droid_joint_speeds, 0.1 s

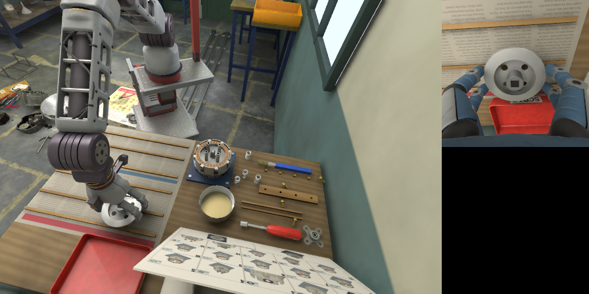R joints 26 50 78 0 52 -79, 895 -293 47, 0 0 -100, 61 79 0, 99, tips 19 -59 147, 18 57 147, -18 57 147, -18 -58 147. Torso joints 391. Camera 1223 -175 626, -56 31 -77, 43 90 5

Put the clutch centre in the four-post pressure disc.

[0.00, 0.00, 0.00, 0.00, 0.00, 0.00, 0.33, 0.000, 0.000, 0.000, 0.000, 0.000, 0.000, 0.000, 0.000, 0.000, 0.000, 0.000, 0.000, 0.000]
